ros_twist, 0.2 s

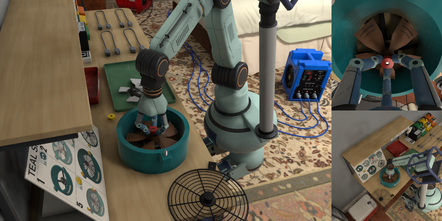R 359 233 88, 0 -1 -100, -99 -15 0, 22, tips 0 -18 146, 17 10 146, -16 10 146. Base. Camera 529 974 772, -22 -75 -62, -96 27 1

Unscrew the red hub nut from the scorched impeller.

twist: {linear: {x: 0.003, y: -0.001, z: 0.000}, angular: {x: -0.02, y: 0.00, z: 1.12}}
gripper: {position: 0.007}
thumb: {thumb_x: 0.000, thumb_y: -0.078, thumb_z: 0.047}
index: {index_x: 0.090, index_y: 0.052, index_z: 0.066}
middle: {middle_x: -0.098, middle_y: 0.039, middle_z: 0.065}
cmd_vel: {linear: {x: 0.000, y: 0.000}, angular: {z: 0.00}}
